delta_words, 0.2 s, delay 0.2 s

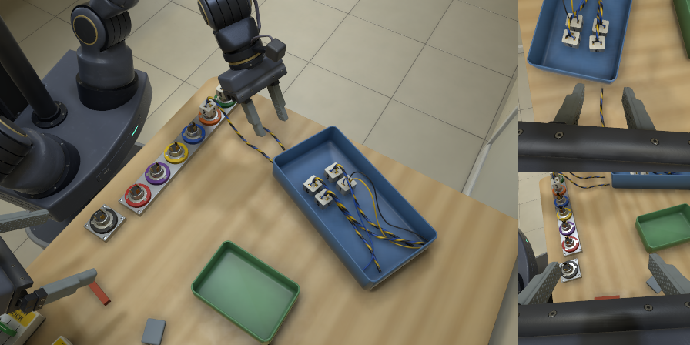R -267 538 212, 52 66 54, 70 2 -71, 110. L 24 616 491, 35 85 -40, -76 0 -65, 46. Camera 741, 0 85 53, 100 0 0

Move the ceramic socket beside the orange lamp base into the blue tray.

R right 0 tipaway 0 L left 76 up 3 away 58 tipaway 1 ccw 8 tipleft 1
